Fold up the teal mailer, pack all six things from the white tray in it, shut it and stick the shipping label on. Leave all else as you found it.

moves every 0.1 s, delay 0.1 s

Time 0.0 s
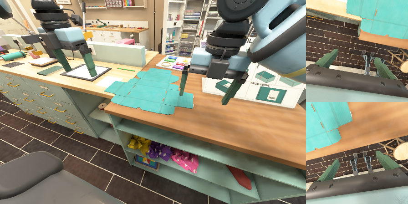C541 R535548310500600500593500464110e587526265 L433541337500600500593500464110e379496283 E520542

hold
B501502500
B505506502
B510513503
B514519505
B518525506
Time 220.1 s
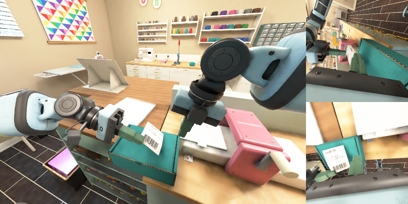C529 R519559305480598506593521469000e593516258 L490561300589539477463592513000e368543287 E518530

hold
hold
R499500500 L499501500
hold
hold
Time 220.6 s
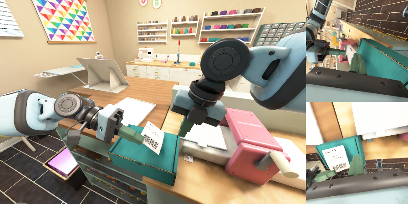C529 R519559305480598506593521469000e593516258 L490561300589539477463592513000e368543287 E518530

R500500499
hold
L501500500
L504500499501500504500
L506500498503500509500
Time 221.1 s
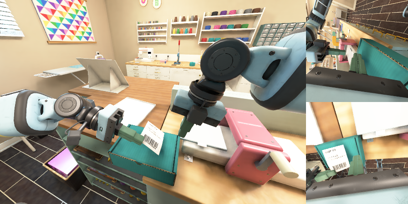C529 R519559305480598506593521469000e593516258 L490561300589540477462592513000e368543287 E518530

L507502496504500511500
R499500501 L506504496504500511500
R489505503 L502507498502500508500
R477510505 L499509500501500504500
R466516508 L496511501
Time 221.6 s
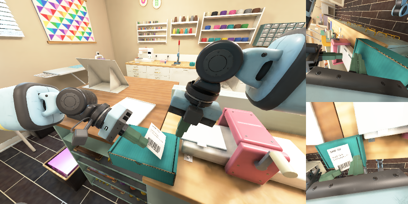C529 R516560306480598506593521469000e591516259 L493563299581555480447583518000e373538291 E518530

R463520509e470505516 L495511502
R473524506 L496511502
R487524503 L497509501
R497521501 L499505500
R500515500
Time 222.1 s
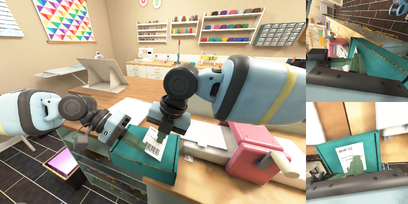C529 R503572309480598506593521469000e580520266 L491568299580556480447583518000e372540290 E518530

R500508500
R501504500 L499500500
hold
hold
L500500500
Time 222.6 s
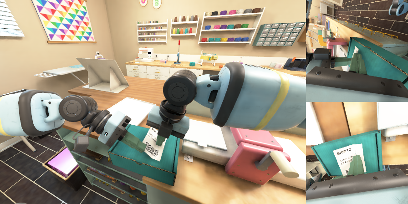C529 R503574309480598506593521469000e580522267 L491569299580556480447583518000e372541290 E518530

hold
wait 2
L500500500500500500514
L500500500500500500512
hold
hold
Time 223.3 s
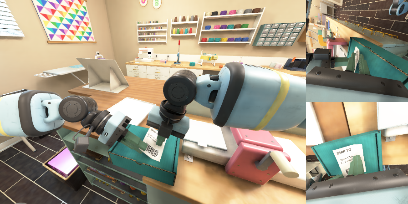C529 R503574309480598506593521469000e580522267 L491569299581556480447583518012e372541290 E518530

hold
hold
L499500500
L492495497
L481489493
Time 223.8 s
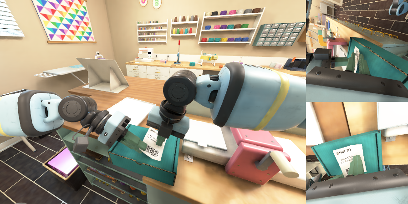C529 R503574309480598507593521469000e580522267 L491569299581556480447583518012e372541290 E518530

L468485497501500505500
L458483505503500510500
L452483514505500515500
L449483520506501518500
L451484522505501519500
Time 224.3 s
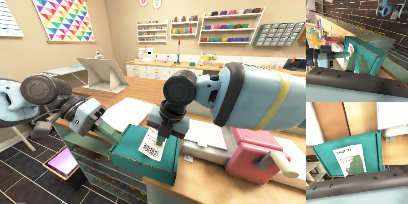C529 R503574309480598507593521469000e581522267 L470560302570569484434572523012e363540280 E518530

L454485521505500518500e501490498
L463488517504500515500e501489499
L473491513503500511500e501492500
L486496508502500506500e501497501
L495499503
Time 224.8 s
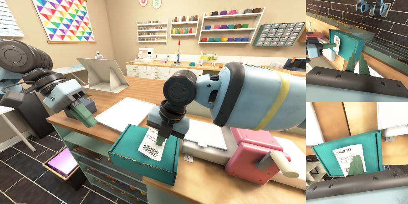C529 R503574309480598507593521469000e580522267 L451554311551586490419551527012e362536278 E518530

hold
L500500501500500501500
L501500501
hold
hold
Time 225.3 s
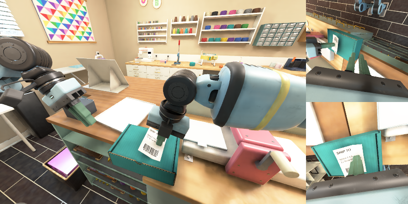C529 R503574309480598507593521469000e580522267 L450553311549587490418550528012e363535278 E518530

L500500500
hold
L501500500
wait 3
R498492499499500495540
R495483498497500490540
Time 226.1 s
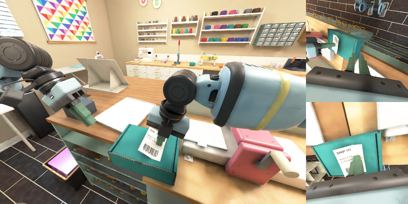C529 R503574309481598506593520469000e580522267 L450553311549587490418550528012e363535278 E518530

R490481498496500488540
R488488499496500488530
R491502500497500491500
R496515500498500495500
R499521500
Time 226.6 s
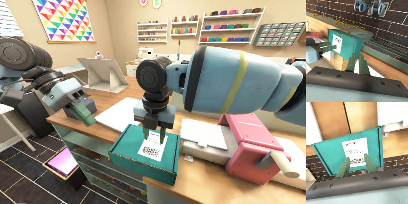C529 R498569308499600500595501468042e566516269 L450553311549587490418550528012e363535278 E518530

R500519500e501506502
R500511500
R500504500
R501496504
R503488510
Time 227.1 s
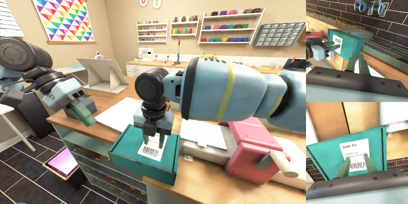C529 R498574309500600500595500469042e565518270 L450554311549587490418550528012e363535278 E518530

R506488517
R507496520
R505509515
R502517507
R500513501
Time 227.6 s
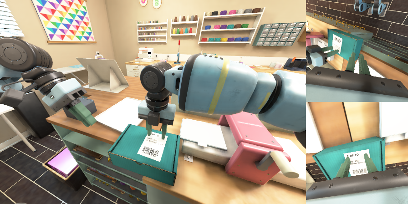C529 R501573316500600499595500469042e563520271 L450554311549587490418550528012e363535278 E518530

R500505499
R498497494
R496489486e503490496
R490488468e506485494
R486496454e507486494
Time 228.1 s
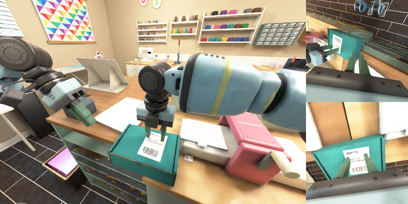C529 R500571312500600500595500468042e563519270 L450554311549587490418550528012e363535278 E518530

R489509465
R495516485
R498513497
R500503500
R500491499
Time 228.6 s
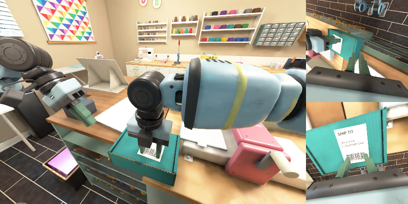C529 R495575300500600500595500468042e566517269 L450554311549587490418550528012e363535278 E518530

R501477497
R508467491
R515468485
R512480488
Re503493496
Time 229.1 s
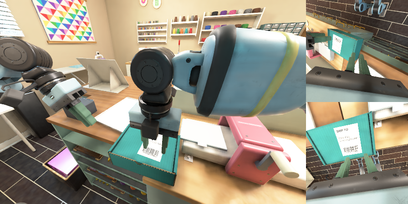C529 R499562296500600500595500468042e569511266 L450554311549587490418550528012e363535278 E518530

hold
R499500500
R502499499500500500518 L500500500500500500540
R512494494 L500500500500500500540
R524489487 L500500500500500500540
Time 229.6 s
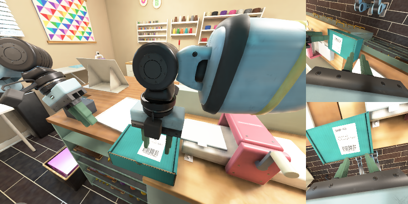C529 R501561295500600500595500468054e571510265 L450554311549587490418550528027e363535278 E518530

R537484481
R544482476
R544481476e542492474
R540483478e537493474
R531487483e528496479
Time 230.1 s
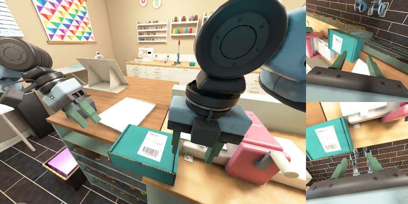C529 R521552284499600500595501468060e589507255 L450554311549586490418550528060e362536278 E518530

R522491488
R512495494
hold
hold
hold
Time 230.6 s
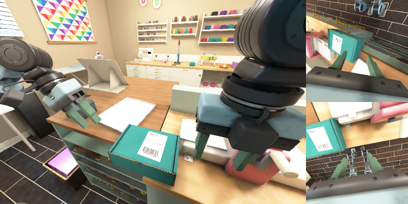C529 R529549279500600500595500468060e598506248 L450554311549587490418550528060e363536278 E518530

hold
hold
hold
hold
hold
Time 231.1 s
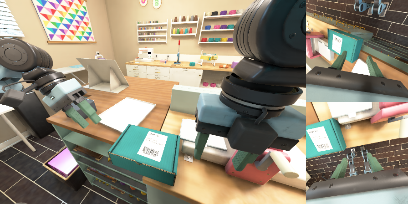C529 R529549279500600500595500468060e598506248 L450554311549587490418550528060e363536278 E518530

hold
hold
hold
hold
hold
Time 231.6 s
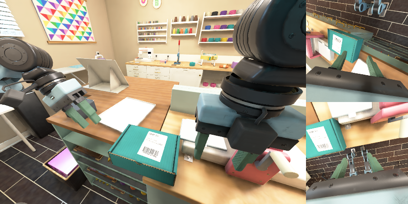C529 R529549279500600500595500468060e598506248 L450554311549587490418550528060e363536278 E518530

done
